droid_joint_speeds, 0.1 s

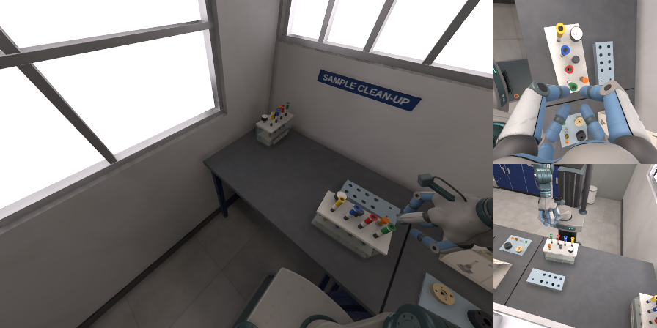R joints 38 -51 -34 122 -19 74 86, 413 0 310, 26 15 -95, 60 -80 3, 32, tips 0 -25 157, 25 0 157, 0 26 158, -25 0 158. Torso joints 584. Base. Camera -2 215 733, 49 44 -76, 67 -74 0

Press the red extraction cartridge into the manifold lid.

[1.23, -0.15, 0.00, 0.17, -1.13, -0.81, 0.04, 0.80, 0.000, 0.000, 0.000, 0.000, 0.000, 0.000, 0.000, 0.000, 0.000, 0.000, 0.000, 0.000, 0.000, 0.000, 0.000, 0.00]
